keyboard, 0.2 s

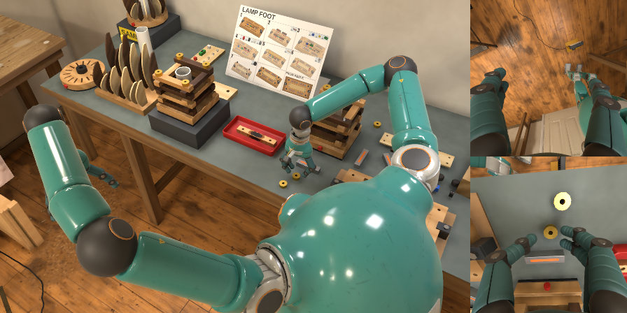R 153 1070 938, 1 100 -1, -83 1 56, 36, tips 0 -27 145, 12 26 147, -12 26 146. L -391 754 601, 0 100 1, 84 -1 54, 126, tips 0 75 145, 12 -74 147, -12 -74 147. Base. Camera 1112, -4 73 69, 100 5 0

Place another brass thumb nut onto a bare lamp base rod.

R> f12 w2
